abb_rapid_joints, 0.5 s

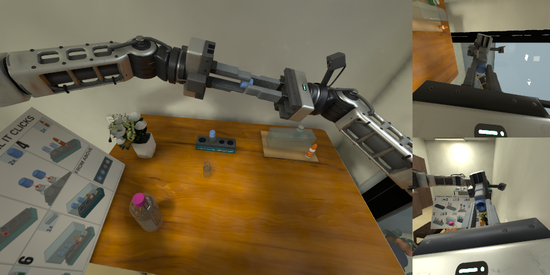R joints 43 43 -39 96 -28 55 -95, 461 -73 338, 1 98 21, 97 -6 25, 21. L joints 92 38 -92 97 -20 33 2, 461 -52 343, -1 -98 -21, -26 -20 94, 21. Torso joints 384. Base. Camera 121 5 509, 71 4 -70, 6 -100 0
T_ROB_R: MoveAbsJ [42.7,42.9,-39.3,95.6,-28.2,54.9,-94.9], vmax, fine, tool0;
T_ROB_R: g_MoveTo 21.4;
T_ROB_L: MoveAbsJ [91.6,37.8,-92.0,97.0,-19.7,32.7,1.8], vmax, fine, tool0;
T_ROB_L: g_MoveTo 21.3;
Set_torso [383.6];
Set_base [0.0,0.0,0.0];

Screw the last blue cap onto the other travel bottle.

T_ROB_R: g_MoveTo 36.4;
T_ROB_L: MoveAbsJ [91.5,37.8,-91.9,97.1,-19.6,32.7,1.8], vmax, fine, tool0;
T_ROB_L: g_MoveTo 0.0;
